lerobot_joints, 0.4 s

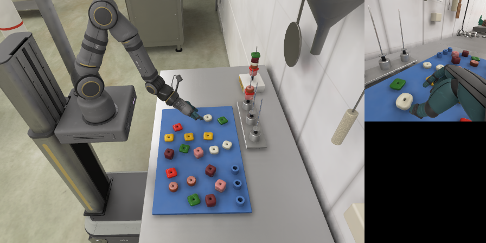R joints -29 23 -20 142 42 -37 51, 471 -6 63, 63 26 -73, 38 -93 0, 27, tips 12 12 105, 12 66 105, 5 36 62. Torso joints 577. Base. Camera 463 -767 794, -6 70 -71, 100 1 -7
{"j1.pos": -29.1, "j2.pos": 22.5, "j3.pos": -19.7, "j4.pos": 142.4, "j5.pos": 41.8, "j6.pos": -36.9, "j7.pos": 51.1, "grip.pos": 33, "thumb_x.pos": 12.2, "thumb_y.pos": 11.7, "thumb_z.pos": 104.9, "index_x.pos": 12.4, "index_y.pos": 66.1, "index_z.pos": 105.1, "middle_x.pos": 5.4, "middle_y.pos": 36.4, "middle_z.pos": 62.1, "t1.pos": 577.3, "forward.pos": 0.0, "left.pos": 0.0, "turn_left.pos": 0.0}

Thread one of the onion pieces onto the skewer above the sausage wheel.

{"j1.pos": -27.2, "j2.pos": 32.2, "j3.pos": -17.2, "j4.pos": 134.2, "j5.pos": 38.7, "j6.pos": -37.1, "j7.pos": 55.0, "grip.pos": 34, "thumb_x.pos": 12.4, "thumb_y.pos": 11.1, "thumb_z.pos": 104.9, "index_x.pos": 12.5, "index_y.pos": 66.7, "index_z.pos": 105.1, "middle_x.pos": 5.4, "middle_y.pos": 36.5, "middle_z.pos": 62.2, "t1.pos": 577.3, "forward.pos": 0.1, "left.pos": 0.1, "turn_left.pos": 0.0}
